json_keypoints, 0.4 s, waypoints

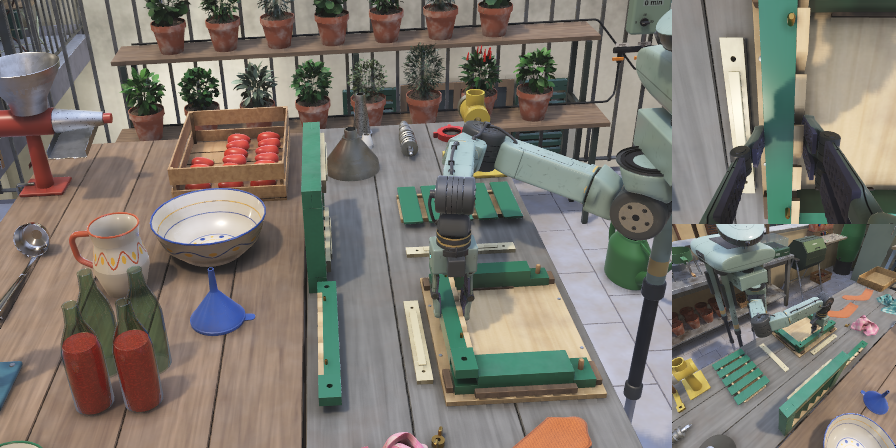R 645 163 929, 1 0 -100, -100 1 -1, 39. Base. Camera 866 1417 1848, 0 -87 -50, -100 3 -5
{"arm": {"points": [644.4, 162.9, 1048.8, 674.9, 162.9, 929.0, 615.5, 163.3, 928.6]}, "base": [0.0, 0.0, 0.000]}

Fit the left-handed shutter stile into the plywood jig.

{"arm": {"points": [644.5, 162.7, 1038.4, 670.5, 162.9, 918.6, 619.9, 163.4, 918.3]}, "base": [-0.1, 0.0, 0.000]}
